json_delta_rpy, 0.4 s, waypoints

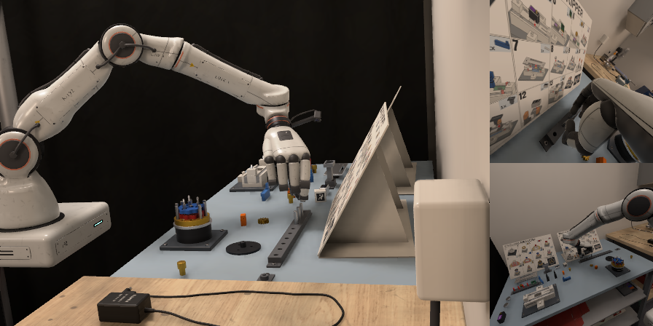R 707 174 52, 5 -11 -99, 35 -93 12, 3, tips 24 49 155, 25 85 157, 9 62 105, -14 58 94, -31 56 84. Base. Camera 948 -1182 424, -26 95 -19, 96 25 -9

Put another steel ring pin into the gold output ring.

{"arm": {"position": {"x": -0.5, "y": 0.5, "z": -11.7}, "index": {"index_x": 0.0, "index_y": -0.1, "index_z": -0.4}, "middle": {"middle_x": -0.1, "middle_y": 0.2, "middle_z": 0.3}, "ring": {"ring_x": 0.0, "ring_y": 0.0, "ring_z": 0.2}, "little": {"little_x": 0.9, "little_y": 0.0, "little_z": -0.4}}, "base": {"forward": -0.1, "left": 0.1, "turn_left": 0.0}}
